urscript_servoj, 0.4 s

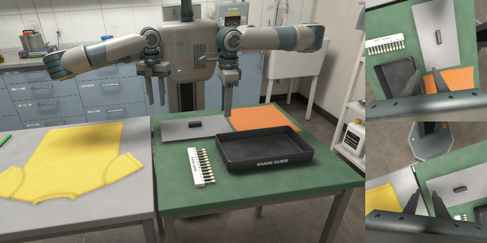R joints 92 48 -73 141 -75 101 -56, 390 -207 117, 0 0 -100, 48 88 0, 40. L joints 97 23 -86 107 -82 94 -12, 542 42 115, 0 0 -100, -99 12 0, 40. Torso joints 573. Base. Camera 1315 -240 524, -87 13 -48, 17 98 -5
servoj([1.5975, 0.8328, -1.2691, 2.4582, -1.3114, 1.7629, -0.9843]) # right
rq_move(176) # right
servoj([1.6995, 0.3941, -1.4987, 1.8615, -1.4252, 1.6493, -0.2150]) # left
rq_move(175) # left
set_torso([0.573])
set_base([0.000, 0.000, 0.0000])

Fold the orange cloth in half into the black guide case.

servoj([1.6200, 0.6000, -1.3475, 2.3710, -1.3647, 1.7120, -0.5972]) # right
servoj([1.7236, 0.5663, -1.5411, 2.0111, -1.4076, 1.6171, 0.4988]) # left
set_base([0.000, 0.000, -0.0001])
